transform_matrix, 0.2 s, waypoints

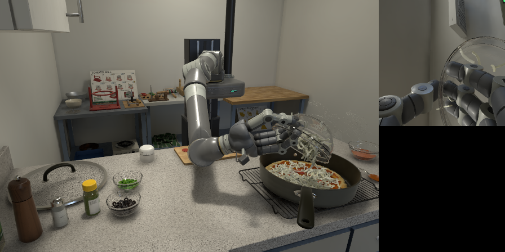R 863 -89 1185, 51 73 44, -7 55 -83, 0, tips 0 -10 174, 30 14 176, 0 10 179, -30 16 180. Base. Camera 1430 -557 1415, -90 28 -33, 30 95 0
matrix: 0.855 -0.066 0.514 0.863 -0.399 0.549 0.734 -0.089 -0.331 -0.833 0.443 1.185; gripper: 0.000; thumb: 0.000 -0.010 0.174; index: 0.030 0.014 0.176; middle: 0.000 0.010 0.179; ring: -0.030 0.016 0.180
base: 0.000 0.000 0.000

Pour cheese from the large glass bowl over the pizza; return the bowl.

matrix: 0.855 -0.066 0.515 0.863 -0.396 0.558 0.729 -0.089 -0.336 -0.827 0.450 1.187; thumb: 0.000 0.016 0.159; index: 0.030 0.003 0.172; middle: 0.000 -0.009 0.170; ring: -0.030 -0.005 0.171
